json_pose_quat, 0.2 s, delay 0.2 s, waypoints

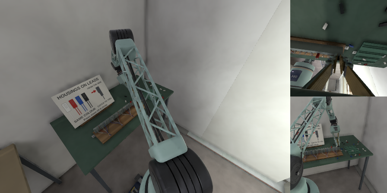R 679 -471 91, -63 -3 -77, 2 -100 2, 10. Camera 35 145 820, 49 -58 -65, -76 -64 0
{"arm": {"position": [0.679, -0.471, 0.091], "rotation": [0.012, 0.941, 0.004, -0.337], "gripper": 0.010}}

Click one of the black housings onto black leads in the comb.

{"arm": {"position": [0.680, -0.471, 0.093], "rotation": [0.013, 0.941, 0.004, -0.338], "gripper": 0.013}}
